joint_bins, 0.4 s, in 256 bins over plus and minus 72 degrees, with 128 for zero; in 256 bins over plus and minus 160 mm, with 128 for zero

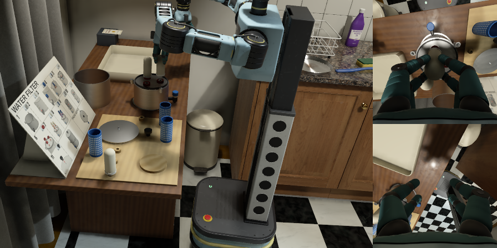R joints 88 78 -76 125 -83 100 19, 379 -297 1041, 0 1 -100, -87 -49 -1, 55, tips 18 -36 131, 19 36 131, -19 36 131, -19 -36 131. L joints 97 11 -91 90 -84 90 166, 434 -37 1020, 1 -1 -100, 5 100 0, 13, tips 19 13 130, 19 -15 130, -19 -16 131, -19 15 131. Torso joints 715. Base. Camera 193 1479 1681, 6 -84 -54, -99 -12 7

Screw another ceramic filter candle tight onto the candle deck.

128 128 128 128 128 128 128 127 128 128 128 128 128 128 128 128 128 128 128 128 126 127 127 126 127 127 127 1 128 128 128 128 128 128 128 128 128 128 128 128 128 128 128 128
